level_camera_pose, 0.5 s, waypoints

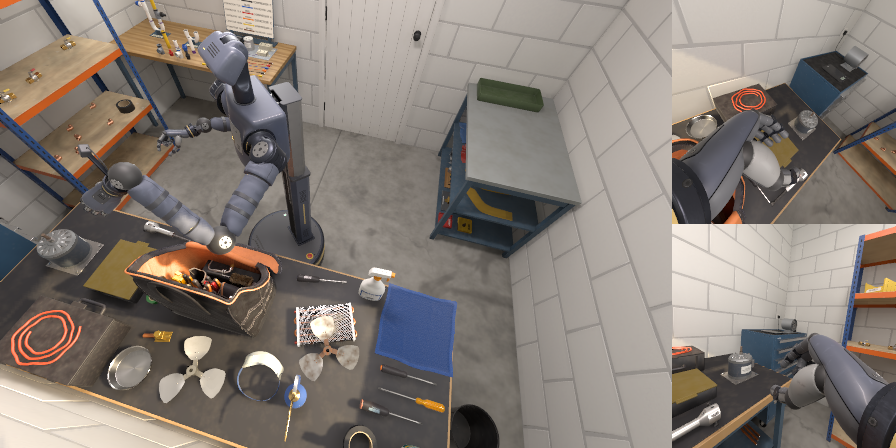R -767 965 1012, -43 58 -69, -79 -62 -3, 18, tips 15 24 125, 15 70 125, 6 44 74, -10 40 66, -21 39 59. L -693 711 550, -46 65 61, 65 -22 73, 49, tips 15 -15 124, 21 -79 125, 4 -79 126, -12 -80 122, -27 -82 109. Base. Camera 1250, 4 84 54, 100 -5 0
R308741503457558431421438497018t500500500i500500500m500500500r500500500l500500500 L327678387454565561565478573049t500500500i500500500m500500500r500500500l500500500 B500500500

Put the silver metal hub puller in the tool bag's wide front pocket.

R309741503457558431421438497018 L327678388454565561565478573049i500499500 B501500679
